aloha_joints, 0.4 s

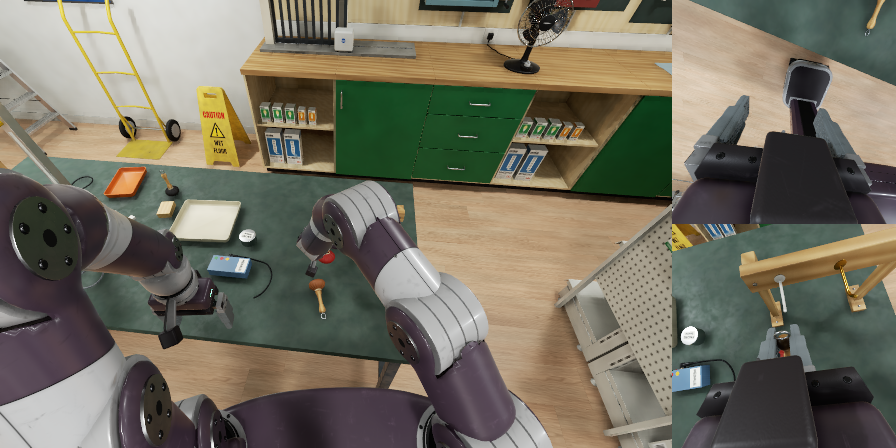R joints -30 52 13 87 71 -29 -38, 597 2 196, 69 -13 -71, -17 -98 1, 19. L joints 15 1 11 138 -1 30 -15, 288 254 315, 0 0 -100, 0 -100 0, 94. Torso joints 806. Base. Camera 21 -1 900, 66 -3 -75, -4 -100 0
[0.269, 0.023, 0.184, 2.414, -0.010, 0.522, -0.260, 1.00, -0.520, 0.915, 0.227, 1.526, 1.242, -0.501, -0.667, 0.20, 0.806, 0.000, 0.000, 0.000]

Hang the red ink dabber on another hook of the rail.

[0.270, 0.023, 0.184, 2.414, -0.009, 0.522, -0.261, 1.00, -0.512, 0.923, 0.225, 1.513, 1.233, -0.495, -0.669, 0.00, 0.806, 0.000, 0.000, 0.000]
